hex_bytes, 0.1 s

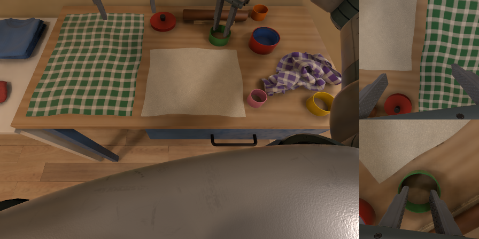R 165 464 596, 1 100 -1, -71 1 70, 42. L -144 306 474, 0 100 0, -98 0 -22, 128. Base. Head -13 66. Camera 1348, 0 92 40, 100 0 0

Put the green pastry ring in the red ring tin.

800800836800800800ACD800800800800800800000800800800800800
